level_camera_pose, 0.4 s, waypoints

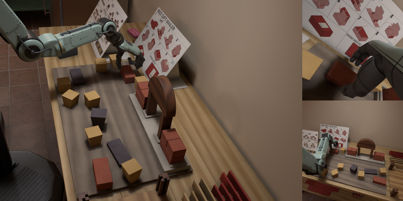R -16 836 1256, 0 100 0, 94 0 34, 72, tips 19 10 149, 31 102 150, 8 101 150, -13 48 80. Base. Camera 926, 8 64 76, 99 -12 0
R496709564500600500594500534072t500500500i500500500m500500500r500500500 B500500500

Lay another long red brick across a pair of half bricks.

R496719564500600500594500534061t500506500i500493500m500494500r500501500
